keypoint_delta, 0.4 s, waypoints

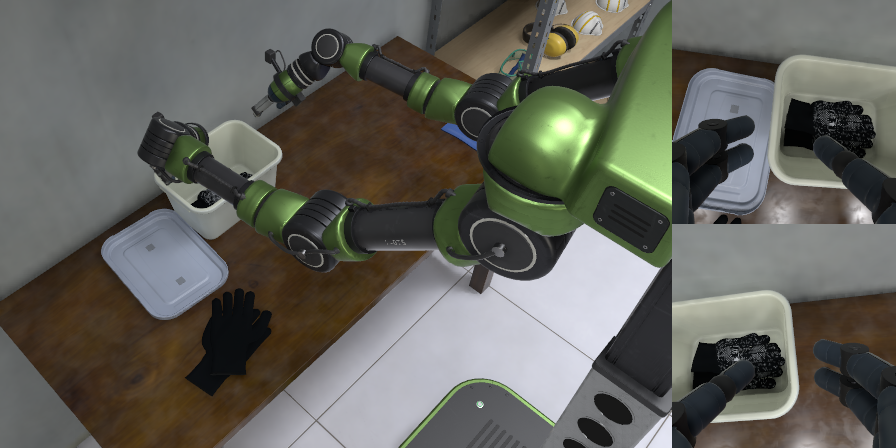R -147 1044 1176, -44 82 36, 68 5 73, 44, tips 0 -31 145, 12 30 147, -12 30 147. L -323 1045 989, -32 88 35, 67 -5 74, 44, tips 0 31 145, 12 -30 146, -12 -30 146. Camera 1303, 1 78 62, 100 -1 0

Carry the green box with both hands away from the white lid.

R500578500496500497502501503t500501500i500499500m500499500 L499578500504500503498500497t500499500i500501500m500501500
